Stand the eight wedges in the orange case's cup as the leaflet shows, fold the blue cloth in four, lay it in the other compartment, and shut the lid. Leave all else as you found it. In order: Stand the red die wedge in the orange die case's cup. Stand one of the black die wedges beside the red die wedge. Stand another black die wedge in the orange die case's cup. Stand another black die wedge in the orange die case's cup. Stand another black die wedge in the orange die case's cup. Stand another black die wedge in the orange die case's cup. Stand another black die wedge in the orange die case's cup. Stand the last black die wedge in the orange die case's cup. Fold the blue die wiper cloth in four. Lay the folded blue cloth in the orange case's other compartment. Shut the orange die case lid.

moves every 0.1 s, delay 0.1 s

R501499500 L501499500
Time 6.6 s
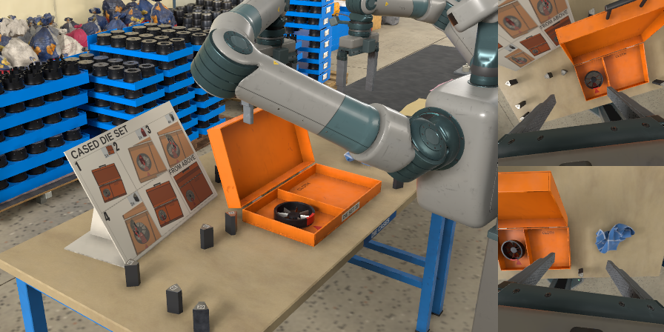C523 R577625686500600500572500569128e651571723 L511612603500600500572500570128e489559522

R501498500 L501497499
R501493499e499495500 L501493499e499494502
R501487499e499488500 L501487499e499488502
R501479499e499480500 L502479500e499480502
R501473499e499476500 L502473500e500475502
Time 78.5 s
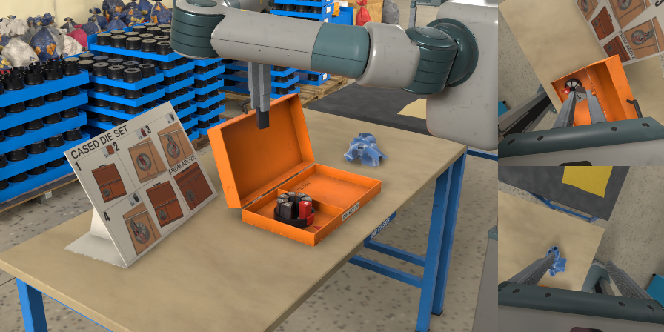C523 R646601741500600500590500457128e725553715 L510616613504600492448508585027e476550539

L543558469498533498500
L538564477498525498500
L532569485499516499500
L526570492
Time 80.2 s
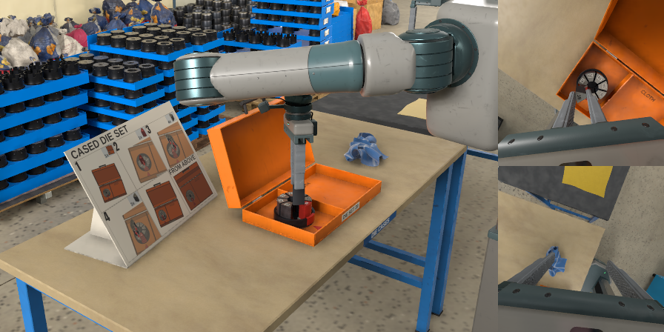C523 R646602741500600500590500457128e725553715 L529661603502599489485511598027e476575546

L500529499
L500528499500500500500
L501524498
L501519498
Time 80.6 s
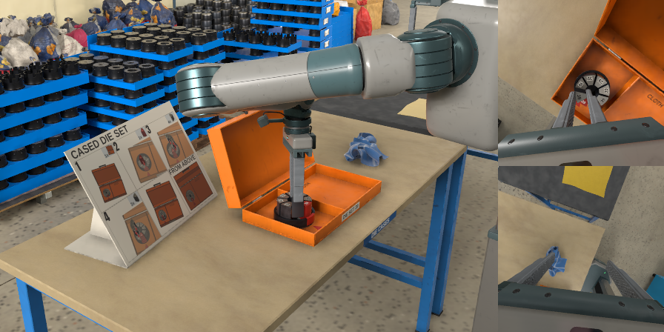C523 R646602741500600500590500457128e725553715 L529670603502599489485512598027e477581547

L500513498
L500510498500500500512
hold
hold
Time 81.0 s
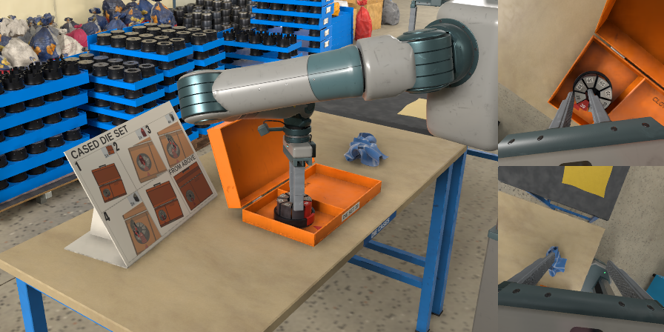C523 R646602741500600500590500457128e725553715 L529674603501599489485511598039e477583547

hold
L500498499
L500488499
R497499496500501500500 L499475500500499500500
R479500484500502500500 L495455503501494500500e496471497
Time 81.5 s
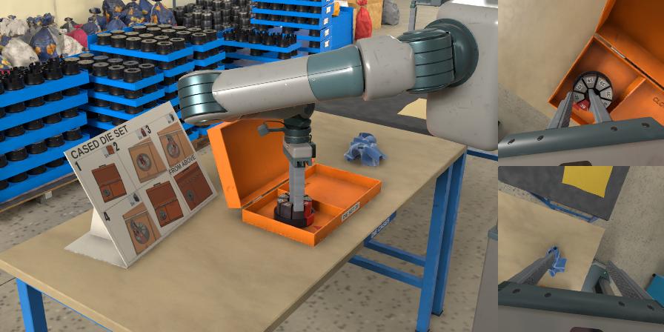C523 R646602741500600500590500457128e725553715 L529673603502599489485511598039e477582547

R458502471500504500500 L489440508502488500503
R441503461500505500500 L480432515503483500500
R433504456500507500494 L472432521504479501507
R431504454500508501500e440483523 L465434526504476501500
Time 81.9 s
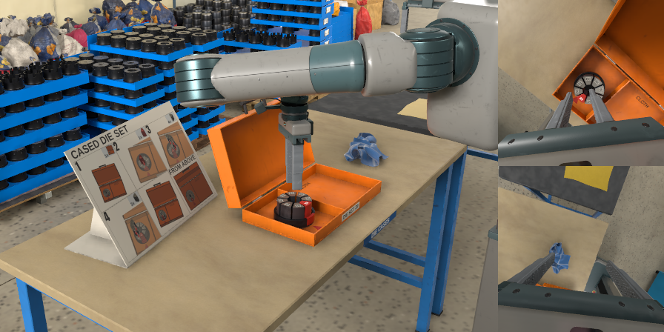C523 R633603733500600500588500453128e713549721 L525654606503600492472509596048e475570543

R432505454500509501484e436483521 L463435529504475502506
R432504454499509501500e433481518 L461435530504475502500
R433504454499509501487e428483515 L461436531504476503506
R433504454499509501500e425483511 L461436531503478502500
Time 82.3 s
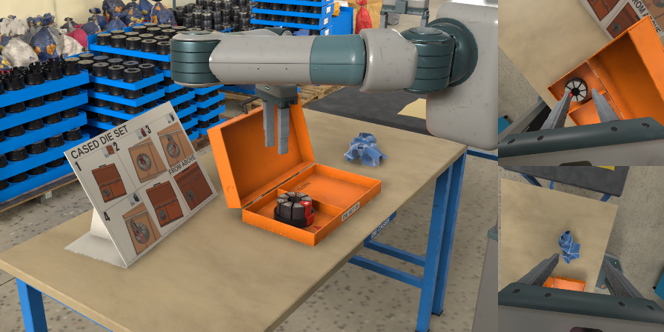C523 R610604719501600500583500444096e692543727 L513633616502600497447504585060e475558542

R432504454500509501487 L462438530503481502500
R432505454500509501500 L467446525
R432505454500509501486 L474458519501494501500e503478512
R432504454500509501500 L485473511500498501500
